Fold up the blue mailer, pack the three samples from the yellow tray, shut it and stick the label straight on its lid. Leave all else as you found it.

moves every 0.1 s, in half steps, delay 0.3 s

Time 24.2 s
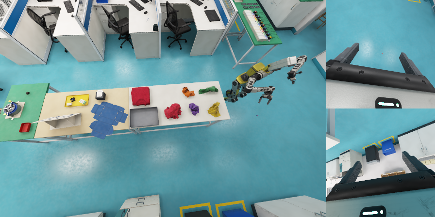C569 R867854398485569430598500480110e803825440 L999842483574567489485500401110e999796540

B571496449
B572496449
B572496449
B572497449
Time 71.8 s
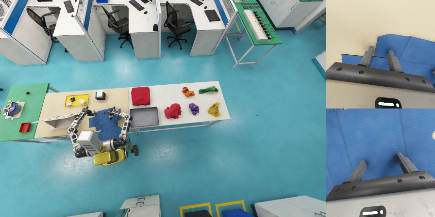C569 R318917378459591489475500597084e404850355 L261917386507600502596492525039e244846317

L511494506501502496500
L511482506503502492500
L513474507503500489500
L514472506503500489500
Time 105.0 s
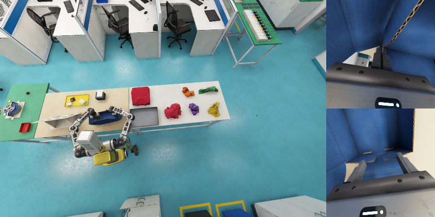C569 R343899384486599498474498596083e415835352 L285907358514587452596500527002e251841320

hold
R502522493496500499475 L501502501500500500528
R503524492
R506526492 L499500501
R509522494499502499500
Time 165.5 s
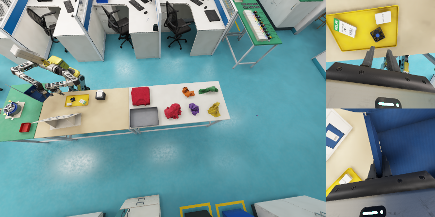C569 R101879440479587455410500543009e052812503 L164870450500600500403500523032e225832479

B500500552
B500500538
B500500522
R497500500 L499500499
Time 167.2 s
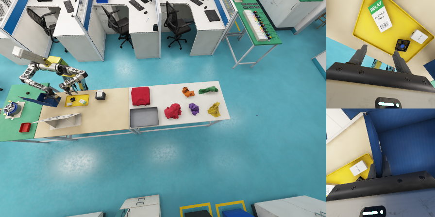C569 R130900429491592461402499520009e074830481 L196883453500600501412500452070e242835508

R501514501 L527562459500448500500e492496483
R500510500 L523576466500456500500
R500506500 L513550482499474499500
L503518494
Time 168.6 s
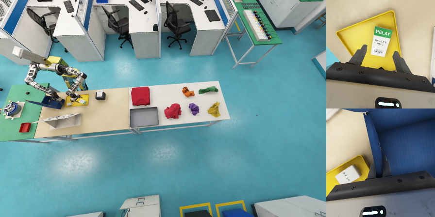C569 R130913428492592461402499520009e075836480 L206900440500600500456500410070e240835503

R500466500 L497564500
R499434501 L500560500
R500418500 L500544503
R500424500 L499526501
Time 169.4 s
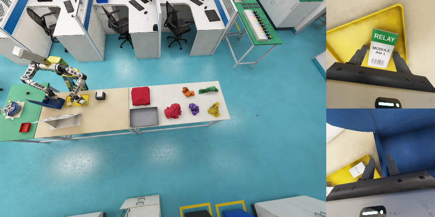C569 R130895428492592461402500520032e073827481 L205916440501600500457500410070e238838500

R488472520501492499500 L499500499499500501496
R478448538501486499500
R481460529 L499498501500500500496
R496488510500496500500
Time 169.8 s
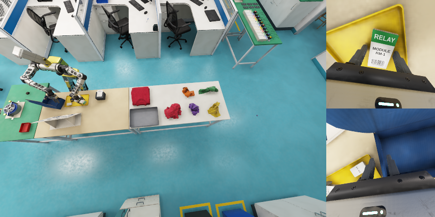C569 R129893430493592461402500517032e070824482 L205917440500600500457500410066e238838500

R500502500 L501500499500500500496
L500500500
L500500500500500500496
hold
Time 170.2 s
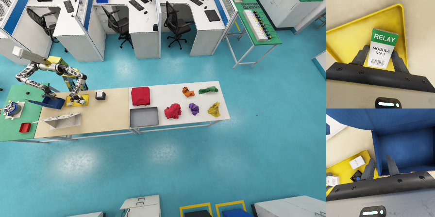C569 R127887434495592461401500513032e066820483 L205917440500600500457500410058e238838500

L500500500500500500496
hold
hold
R480494537503486497500e460476508 L500456500
R458488574504472496500e418464516 L499412499
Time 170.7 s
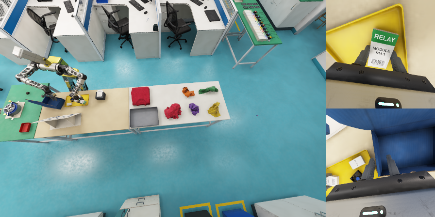C569 R127888434495592461401500513032e065820483 L205916440500600500457500410054e238838500

R446484588504468496500 L487396501500502500500
R447486583503468497500 L475408500501508499500
R444490569501466496500 L443440496503518500500
R438496554502464493500 L412470496500528500500
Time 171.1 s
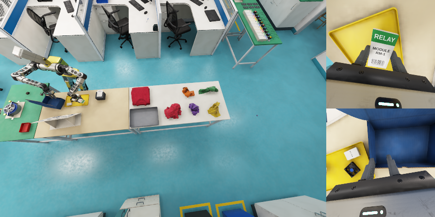C569 R119886446503593463400502496032e051814486 L204901440500600499456499410054e239835502

R436500543502464493500 L400490494500532500500
R437500536500464494500 L397496494500532500500
R437500530499466493500 L397498494500532500500
R436500523499466493500 L395498496500534500500
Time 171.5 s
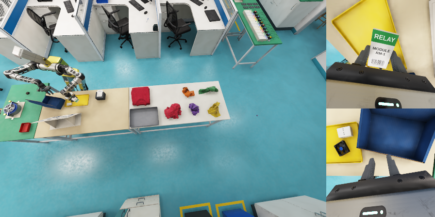C569 R106884459517592466405507470032e029815494 L187892439500600500440500420054e234831494

R435500513497466491500e420530567 L395496496500534503500
R435500508494466491500e427532571 L397496494500532503500
R433500506494466491500 L397496494500532500500
R432502505494466491500 L397496494500532500500
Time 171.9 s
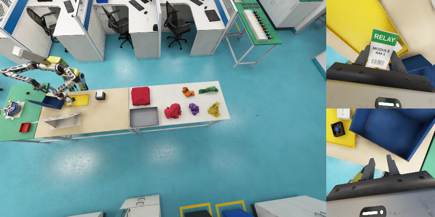C569 R094884464529591470415511449032e014819503 L167892439501600500424501435054e225828484

R432500505492466491500 L398496493499532501500e420490458
R432498505490466490500 L398496496499532501500e417492464
R432500505490466490500 L398496496500534500500e413498468
R432500502489466491500 L397496494500534500500e408502472
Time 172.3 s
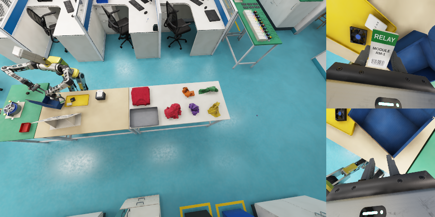C569 R079884465543587475431514429032e000828519 L144891437500600500410500456054e209826473

R431498489487468490500 L397496494500532500500e407504479
R427498476486468488500 L397496494499532501500e404506485
R426498458485468490500 L397498494499532501500
R424496442483470491500 L397498494499532501500
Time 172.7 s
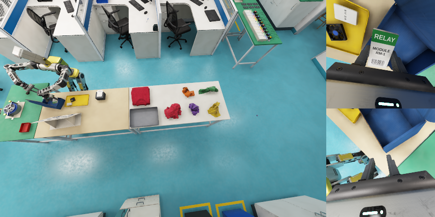C569 R064884466555581481452512413032e000835534 L121890436500600500402500480054e189825465

R424498437485470490500 L400502494500532500500
R429498441485472490500 L405514494500530500500
R457498464489484494500 L435548496499522501500
R486498488 L469582497499510501500
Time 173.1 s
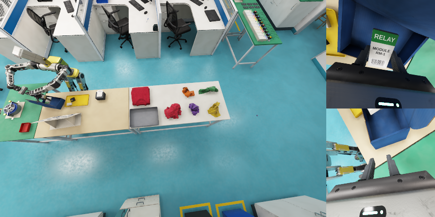C569 R047883456566574486474505404032e000839534 L098890435500600500400500505054e167827463

L492600497
L499598499
L500570500
L500536500
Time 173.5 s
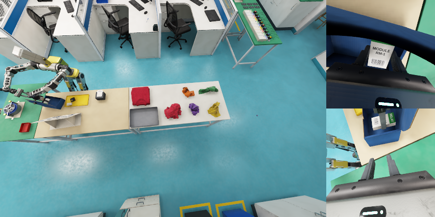C569 R040883450570570489484500401032e000840528 L086906435500600500402500518054e150839465

R500500500 L500514500500502500500
hold
hold
hold
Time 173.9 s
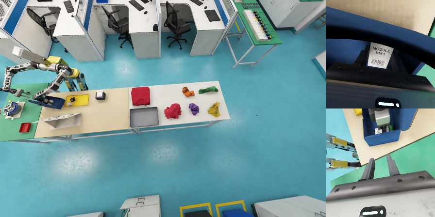C569 R040883450570570488484500401032e000840528 L086916435500600500402500518054e149844465

L501498499500498500511
hold
hold
hold
L500484500
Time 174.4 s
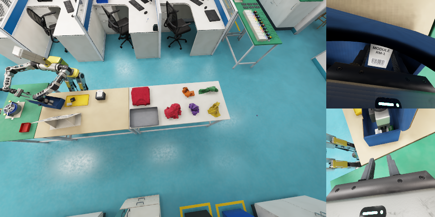C569 R040883450570571488484500401032e000840528 L086916435500600500402500518065e149845466

L500454500
L500430500
L501426501
L501444501
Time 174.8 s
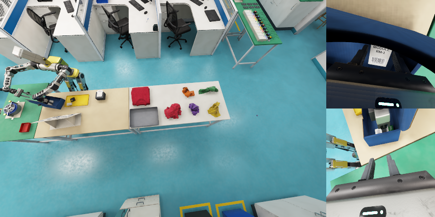C569 R040883450570571488484500401032e000840528 L086913434500600500402500518065e149844465

L500474500
hold
hold
hold
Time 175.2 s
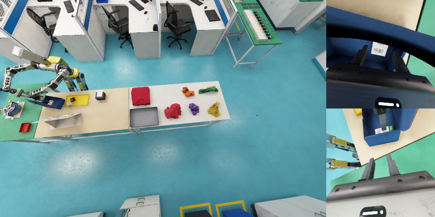C569 R040883450570571488484500401032e000840528 L086900435500600500402500518065e151836465

hold
hold
L499502501
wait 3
L516466499500498500520
L537438498500496500500e540454495
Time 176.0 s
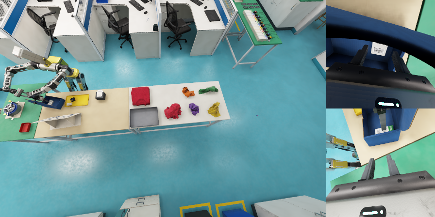C569 R040883450570571488484500401032e000840528 L086900435500600500402500518065e151836465

L568456495500492500500
L592494494500488500500
L602512493500486500500
L603514494500486500500
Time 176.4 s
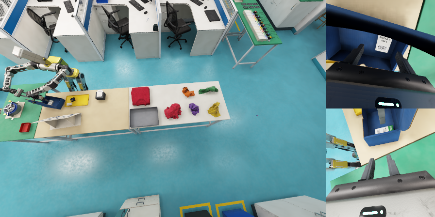C569 R040883450570570488484500401032e000840528 L091892434500600500401500516085e155831465

L602514496500486500500
L602516493501486499500
L602516493501488499500
L600516494500488500500
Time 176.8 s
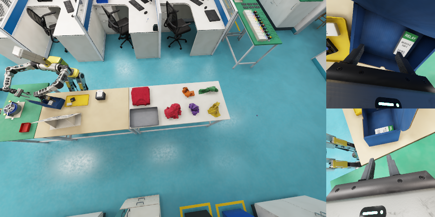C569 R040883450570570488484500401032e000840528 L114894433499600500400499506085e176829463

L600516494500486500500e579500527
L603514494501486499500
L603514494501486499500
L595514494500488500500
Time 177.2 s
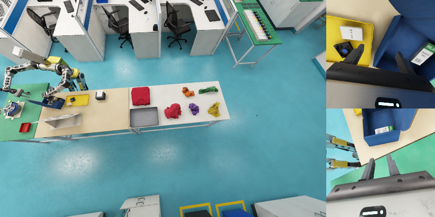C569 R040883450570570488484500401032e000840528 L139898431499600500400499494085e201830468

L557510498500492500500
L517504500
hold
hold
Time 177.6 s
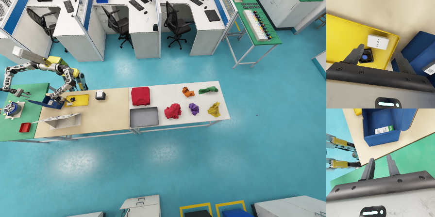C569 R040883450570571488484500401032e000840528 L158901430499600500401499485085e214832475

hold
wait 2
L499498499
hold
hold
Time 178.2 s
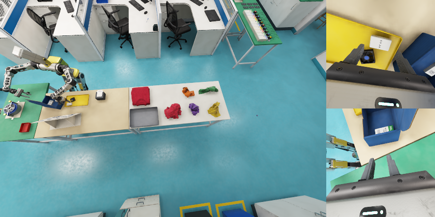C569 R040883450570571488484500401032e000840528 L158901430500600500401500485085e214832474

hold
L499528501500500500497
L500554503500498500497
L500564503
L499560501
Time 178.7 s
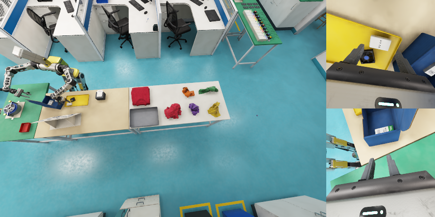C569 R040883450570571488484500401032e000840528 L158901430500600500401499485085e213833474

L500546500
L501528499e493502496
Le494494497
L500500500
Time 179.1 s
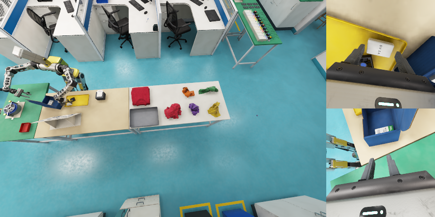C569 R040883450570571488484500401032e000840528 L158913431500600500401500484082e213837473

hold
hold
L500500500500500500496
hold
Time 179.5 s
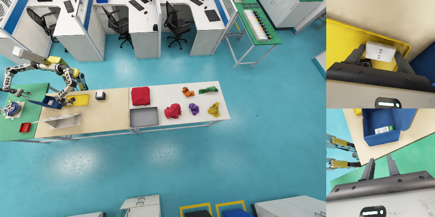C569 R040883450570571488484500401032e000840528 L158917431500600500401500484082e212838472

L500500500500500500496
hold
L500500500500500500496
hold
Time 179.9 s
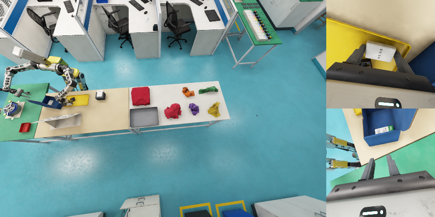C569 R040883450570571488484500401032e000840528 L158917431500600500401500484078e212838472

L500500500500500500496
hold
hold
hold
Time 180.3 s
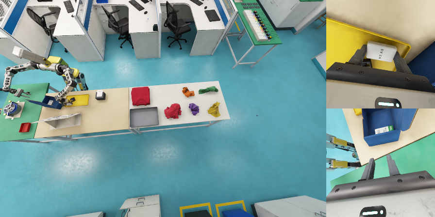C569 R040883450570571488484500401032e000840528 L158917431500600500401500484071e212838472

L500456500500500500496
L499410501
L490394501500494500500
L477408503501486499500
L460440502501476499500
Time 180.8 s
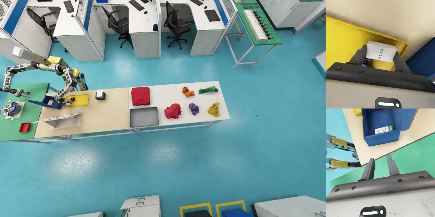C569 R040883450570571488484500401032e000840528 L158907431499600500401499484069e213834474

L448472504500466500500
L442490503500464500500
L442494503500464500500
L443496505500464500500
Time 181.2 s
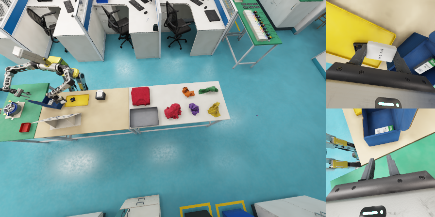C569 R040883450570571488484500401032e000840528 L151893431500600500404500471069e211828473

L443496505499464501500
L442496503499464501500e451488484
L442496503500464500500e451486487
L442496503500462500500
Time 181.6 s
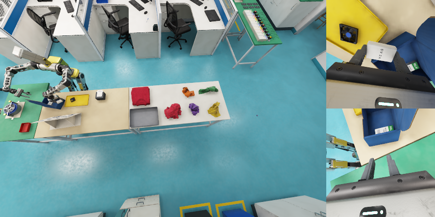C569 R040883450570571488484500401032e000840528 L139892432500600500416500445069e201827469

L443496505501462501500
L443496505499464501500
L442496503499464501500
L441494505500464500500
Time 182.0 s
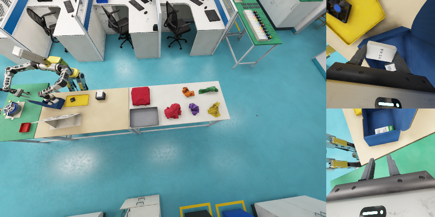C569 R040883450570571488484500401032e000840528 L124891433500600500438500422069e188824465

L443496505500464500500
L443502505500464500500
L445514504500466500500
L458546502500474500500
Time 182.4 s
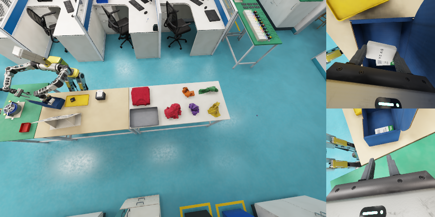C569 R040883450570571488484500401032e000840528 L113890434500600500459500409069e179824464

L473580501499484501500
L489600500499492501500e483546494
L497598500e483548494
L500570500e492534497
